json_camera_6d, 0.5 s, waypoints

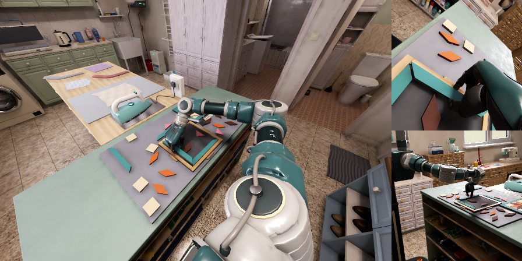R -91 94 653, 1 72 70, -65 54 -54, 10, tips 15 29 124, 16 63 125, 7 45 63, -10 43 56, -22 41 51. Base. Head -48 44. Camera 573, 0 -72 -70
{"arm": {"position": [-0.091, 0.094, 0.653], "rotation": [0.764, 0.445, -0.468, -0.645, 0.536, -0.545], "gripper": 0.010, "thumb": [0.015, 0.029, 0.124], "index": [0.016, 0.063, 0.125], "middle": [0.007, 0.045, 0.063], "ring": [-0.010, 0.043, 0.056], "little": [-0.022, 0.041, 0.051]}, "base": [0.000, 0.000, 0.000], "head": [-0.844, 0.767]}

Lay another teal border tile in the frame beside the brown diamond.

{"arm": {"position": [-0.091, 0.100, 0.658], "rotation": [0.764, 0.444, -0.468, -0.645, 0.536, -0.544], "gripper": 0.000, "thumb": [0.017, 0.038, 0.122], "index": [0.017, 0.056, 0.123], "middle": [0.007, 0.045, 0.063], "ring": [-0.010, 0.044, 0.056], "little": [-0.021, 0.041, 0.052]}, "base": [0.000, 0.000, 0.000], "head": [-0.843, 0.767]}
